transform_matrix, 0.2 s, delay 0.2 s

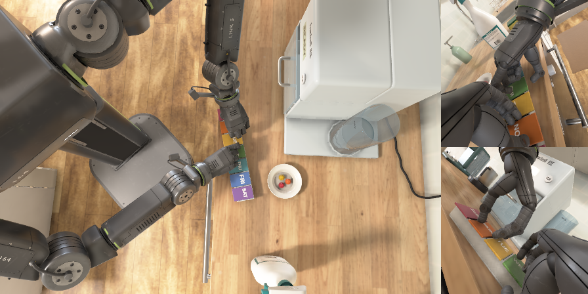R 328 290 23, 8 46 -88, 15 87 47, 26, tips 13 13 91, 13 66 91, 5 37 62, -8 33 55, -18 33 50. L 272 340 41, -1 -1 -100, -95 30 0, 21, tips 12 -22 104, 17 -56 105, 3 -56 105, -10 -57 102, -23 -59 92. Camera 395 183 906, -11 11 -99, 68 74 1
right matrix: -0.985 0.152 0.082 0.328 0.173 0.871 0.460 0.290 -0.001 0.467 -0.884 0.023; gripper: 0.026; thumb: 0.013 0.013 0.091; index: 0.013 0.066 0.091; middle: 0.005 0.037 0.062; ring: -0.008 0.033 0.055; little: -0.018 0.033 0.050
left matrix: -0.297 -0.955 -0.005 0.272 -0.955 0.297 -0.012 0.340 0.013 0.001 -1.000 0.041; gripper: 0.021; thumb: 0.012 -0.022 0.104; index: 0.017 -0.056 0.105; middle: 0.003 -0.056 0.105; ring: -0.010 -0.057 0.102; little: -0.023 -0.059 0.092

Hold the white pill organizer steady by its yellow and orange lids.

right matrix: -0.985 0.155 0.076 0.329 0.172 0.868 0.465 0.294 0.006 0.471 -0.882 0.023; index: 0.013 0.065 0.091; ring: -0.009 0.034 0.056; little: -0.018 0.033 0.051
left matrix: -0.297 -0.955 -0.011 0.271 -0.955 0.297 -0.010 0.342 0.013 0.007 -1.000 0.034; gripper: 0.023; thumb: 0.014 -0.022 0.105; index: 0.019 -0.058 0.106; middle: 0.003 -0.058 0.106; ring: -0.010 -0.058 0.102
